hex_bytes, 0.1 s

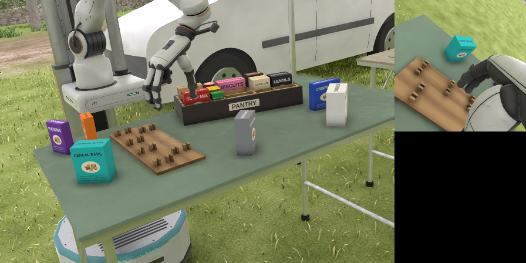R -111 335 1241, 1 100 1, -84 1 -54, 111, tips 21 0 177, 34 132 178, 9 132 178, -14 57 93, -30 55 85. Base. Camera 491, -4 34 94, 99 12 0

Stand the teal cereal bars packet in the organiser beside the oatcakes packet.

8499398037FA8048CB2F2800800800800800800800800800800800800800800800800800800
